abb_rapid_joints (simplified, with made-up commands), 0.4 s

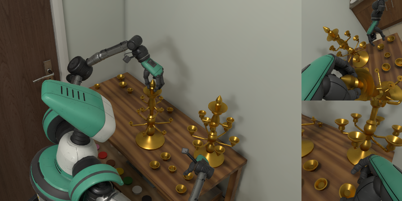R joints 90 64 -75 107 104 -50 17, 534 -121 78, -22 45 -86, 88 48 3, 38, tips 15 11 125, 15 83 125, 6 44 74, -10 40 66, -21 39 60. L joints 134 58 -80 96 117 -85 -7, 490 186 331, 1 0 -100, -59 81 -1, 19, tips 16 -28 124, 23 -63 125, 6 -62 125, -10 -40 61, -21 -40 55. Torso joints 157. Base. Camera -166 -1066 1336, 37 71 -61, 90 -44 4
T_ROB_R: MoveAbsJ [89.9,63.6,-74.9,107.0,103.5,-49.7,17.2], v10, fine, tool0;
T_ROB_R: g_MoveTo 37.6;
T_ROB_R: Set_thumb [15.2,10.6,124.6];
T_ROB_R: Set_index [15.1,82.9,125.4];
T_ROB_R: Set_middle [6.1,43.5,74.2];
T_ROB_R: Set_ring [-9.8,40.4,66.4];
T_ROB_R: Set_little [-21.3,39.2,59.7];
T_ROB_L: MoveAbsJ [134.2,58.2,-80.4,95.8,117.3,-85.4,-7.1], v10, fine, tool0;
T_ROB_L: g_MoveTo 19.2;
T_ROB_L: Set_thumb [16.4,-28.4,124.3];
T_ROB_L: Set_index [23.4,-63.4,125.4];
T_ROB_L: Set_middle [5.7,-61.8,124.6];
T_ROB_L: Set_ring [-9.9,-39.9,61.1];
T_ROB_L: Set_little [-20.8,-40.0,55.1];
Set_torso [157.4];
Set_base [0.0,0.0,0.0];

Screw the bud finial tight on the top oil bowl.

T_ROB_R: MoveAbsJ [89.8,63.7,-74.9,107.1,103.6,-49.7,17.0], v10, fine, tool0;
T_ROB_R: g_MoveTo 37.4;
T_ROB_R: Set_thumb [15.2,10.5,124.6];
T_ROB_R: Set_index [15.2,82.9,125.4];
T_ROB_R: Set_middle [6.1,43.5,74.3];
T_ROB_R: Set_ring [-9.8,40.5,66.4];
T_ROB_R: Set_little [-20.9,38.5,59.6];
T_ROB_L: MoveAbsJ [131.3,54.5,-78.7,88.1,125.8,-90.3,-26.4], v80, fine, tool0;
T_ROB_L: g_MoveTo 4.3;
T_ROB_L: Set_thumb [17.3,-55.6,114.2];
T_ROB_L: Set_index [21.0,-48.4,120.4];
T_ROB_L: Set_middle [5.7,-51.7,120.5];
T_ROB_L: Set_ring [-9.8,-40.8,57.4];
T_ROB_L: Set_little [-20.9,-39.9,52.5];
Set_base [0.0,-0.1,0.0];
